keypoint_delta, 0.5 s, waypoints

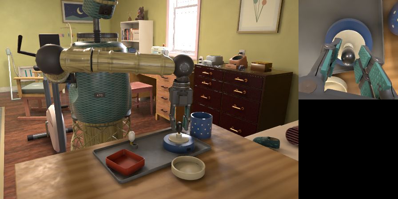R 120 346 864, -1 100 -1, 100 1 8, 37. Camera 443, 0 27 96, 100 0 0

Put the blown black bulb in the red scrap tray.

R499500500525500551477498449
